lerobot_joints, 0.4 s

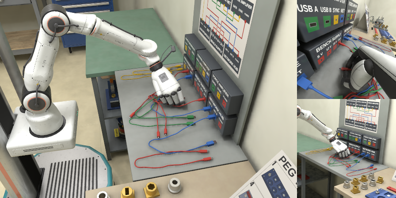R joints -10 20 104 -69 58 119, 709 -23 -2, 39 5 -92, 13 -99 0, 4, tips 25 48 154, 25 85 156, 9 62 104, -14 57 94, -30 56 84. Torso joints 320. Base. Camera 428 -953 775, 11 78 -62, 99 -16 -3
{"j1.pos": -10.3, "j2.pos": 20.2, "j3.pos": 104.0, "j4.pos": -69.3, "j5.pos": 58.0, "j6.pos": 119.2, "grip.pos": 3, "thumb_x.pos": 24.7, "thumb_y.pos": 48.4, "thumb_z.pos": 154.2, "index_x.pos": 25.4, "index_y.pos": 85.2, "index_z.pos": 156.4, "middle_x.pos": 9.1, "middle_y.pos": 62.1, "middle_z.pos": 104.5, "ring_x.pos": -13.8, "ring_y.pos": 56.9, "ring_z.pos": 93.5, "little_x.pos": -30.1, "little_y.pos": 55.6, "little_z.pos": 84.4, "t1.pos": 320.2, "forward.pos": 0.0, "left.pos": 0.0, "turn_left.pos": 0.0}

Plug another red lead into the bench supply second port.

{"j1.pos": -10.0, "j2.pos": 20.6, "j3.pos": 103.9, "j4.pos": -69.4, "j5.pos": 57.6, "j6.pos": 119.4, "grip.pos": 0, "thumb_x.pos": 23.7, "thumb_y.pos": 52.3, "thumb_z.pos": 154.2, "index_x.pos": 25.4, "index_y.pos": 80.2, "index_z.pos": 156.4, "middle_x.pos": 9.1, "middle_y.pos": 62.2, "middle_z.pos": 104.6, "ring_x.pos": -13.8, "ring_y.pos": 56.9, "ring_z.pos": 93.5, "little_x.pos": -30.0, "little_y.pos": 55.6, "little_z.pos": 84.0, "t1.pos": 320.0, "forward.pos": 0.0, "left.pos": 0.0, "turn_left.pos": 0.0}
